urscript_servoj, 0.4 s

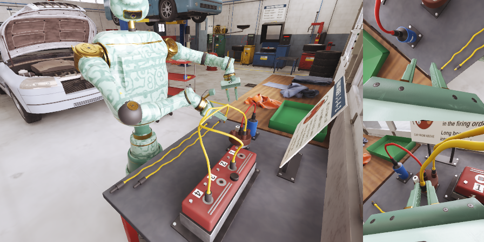R joints 60 8 -86 94 26 -63 77, 494 143 204, 66 54 -53, 64 -77 1, 15. L joints 36 72 -39 115 93 -95 -1, 432 388 214, 28 0 -96, -87 -42 -25, 34. Torso joints 416. Base. Camera 819 -580 588, -57 68 -46, 78 63 -2
servoj([1.0492, 0.1315, -1.5007, 1.6323, 0.4478, -1.1013, 1.3511]) # right
rq_move(220) # right
servoj([0.6296, 1.2535, -0.6730, 2.0108, 1.6272, -1.6534, -0.0087]) # left
rq_move(175) # left
set_torso([0.416])
set_base([0.000, 0.000, 0.0000])

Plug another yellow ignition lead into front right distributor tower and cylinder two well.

servoj([1.0505, 0.0547, -1.5201, 1.4325, 0.3933, -0.9393, 1.2934]) # right
rq_move(254) # right
servoj([0.6294, 1.2546, -0.6741, 2.0153, 1.6248, -1.6553, -0.0016]) # left
set_base([0.000, 0.000, -0.0001])
